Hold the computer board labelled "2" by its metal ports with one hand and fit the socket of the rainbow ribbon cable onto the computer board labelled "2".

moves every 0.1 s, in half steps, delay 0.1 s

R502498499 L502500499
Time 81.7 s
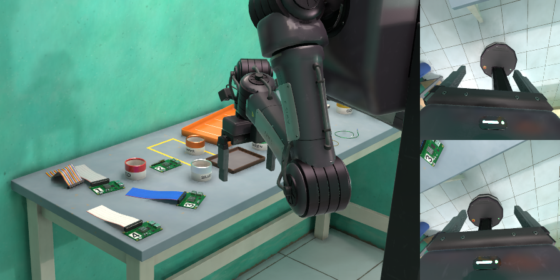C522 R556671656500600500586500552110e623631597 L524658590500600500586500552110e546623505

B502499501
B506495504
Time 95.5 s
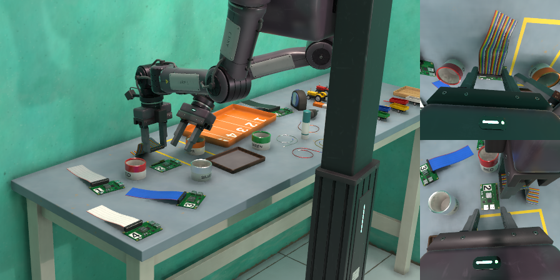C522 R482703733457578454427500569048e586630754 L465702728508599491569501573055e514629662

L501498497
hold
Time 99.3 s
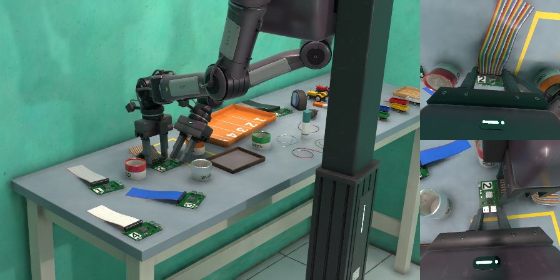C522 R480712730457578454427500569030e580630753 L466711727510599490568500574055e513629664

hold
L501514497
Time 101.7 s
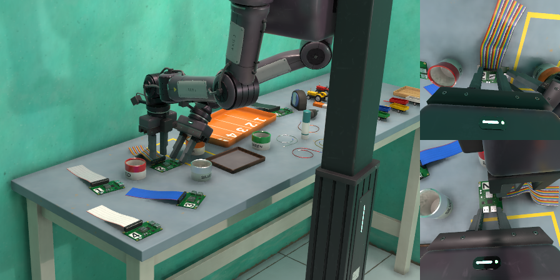C522 R480712730457578454427500569030e581630753 L467707726501600499568500573031e519631655

L502498499
hold
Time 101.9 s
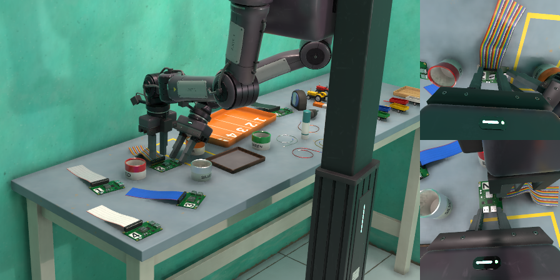C522 R480712730457578454427500569030e581630753 L467707726501600499568500573031e519631655

hold
hold
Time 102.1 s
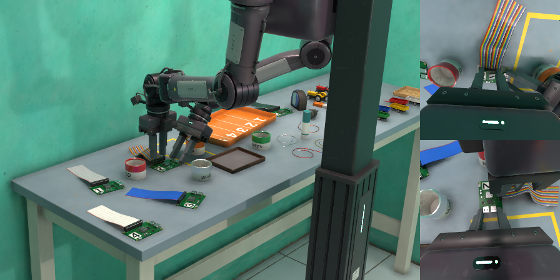C522 R480712730457578454427500569030e581630753 L467707726501600499568500573026e519631655

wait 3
L502502499
L502504499
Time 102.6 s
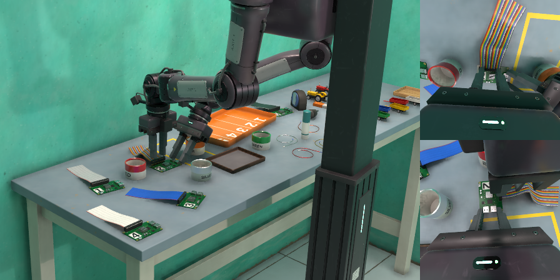C522 R480712730457578454427500569030e581630753 L467707726501600499568500573026e519631655

L502508499501500502500
L501510497
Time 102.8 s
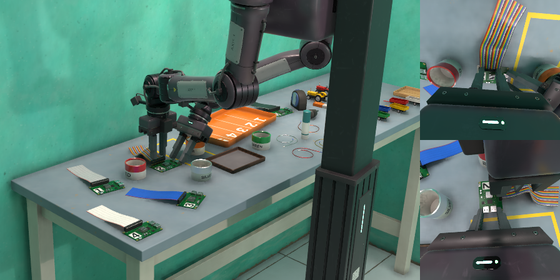C522 R480712730457578454427500569030e581630753 L467708726501600499568500573026e519631655

L501514497
L501518497
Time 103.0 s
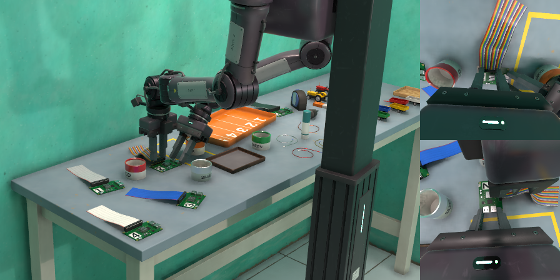C522 R480712730457578454427500569030e581630753 L467709726500600499568500573026e519631655

L501524497
L501530497502498499500
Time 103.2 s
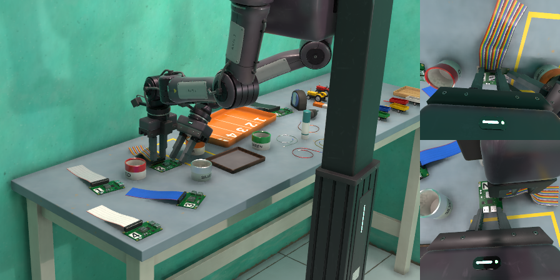C522 R480712730457578454427500569030e580630753 L467709726500600500568500573026e518631656

L501532497
L501532497
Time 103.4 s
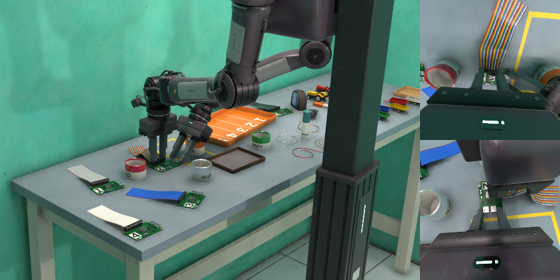C522 R480712730457578454427500569030e580630753 L467710726501600500568499573026e519631656

hold
L501530497501498502500
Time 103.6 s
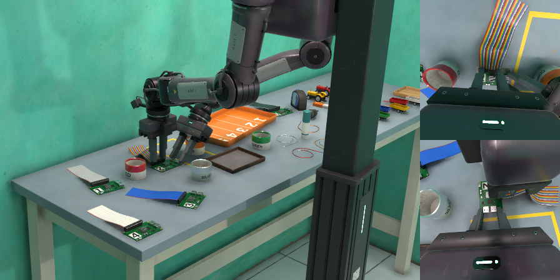C522 R480712730457578454427500569030e580630753 L467710726501600500568499573026e518631656

hold
hold
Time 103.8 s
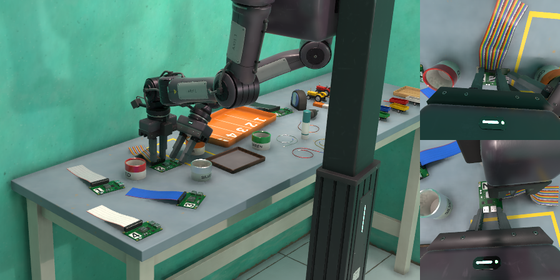C522 R480712730457578454427500569030e580630753 L467710726500600500568500573026e518631656

L499520498
L497510499500500500500
